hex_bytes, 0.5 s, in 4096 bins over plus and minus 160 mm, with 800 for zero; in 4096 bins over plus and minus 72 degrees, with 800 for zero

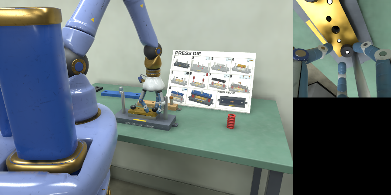R 22 397 949, 0 100 -1, 99 0 14, 43, tips 0 -29 147, 27 16 147, -25 14 146. Base. Camera 469, -1 34 94, 100 3 0

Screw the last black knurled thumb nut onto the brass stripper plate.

69E755805800800800CB38008008007E37EB7FE800800800800800800
